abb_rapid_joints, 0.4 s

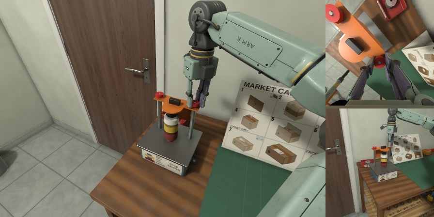R joints 42 118 -72 91 -60 105 16, 688 95 261, 0 0 -100, 68 -74 0, 27. Torso joints 618. Base. Head 22 35. Camera 237 32 545, 76 30 -58, 37 -93 0
MoveAbsJ [41.6,118.5,-72.3,91.3,-60.0,104.7,15.7], vmax, fine, tool0;
g_MoveTo 27.1;
Set_torso [618.4];
Set_base [0.0,0.0,0.0];
Set_head [21.7,35.4];

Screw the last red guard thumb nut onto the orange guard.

MoveAbsJ [41.7,118.9,-72.9,91.3,-59.7,104.2,70.9], vmax, fine, tool0;
g_MoveTo 23.9;
Set_base [-0.1,0.0,0.0];
Set_head [21.6,35.4];
